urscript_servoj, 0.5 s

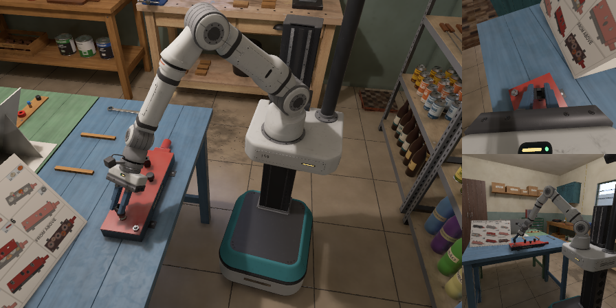R joints 49 41 108 98 23 52, 542 -422 96, 64 -15 -75, -22 -98 0, 21. Torso joints 551. Base. Camera 1042 67 898, -70 -19 -68, -27 96 1
servoj([0.8554, 0.7127, 1.8764, 1.7173, 0.4048, 0.9069])
rq_move(207)
set_torso([0.551])
set_base([0.000, 0.000, 0.0000])

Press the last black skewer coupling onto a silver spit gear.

servoj([0.8555, 0.7383, 1.8729, 1.7672, 0.4091, 0.8521])
rq_move(234)
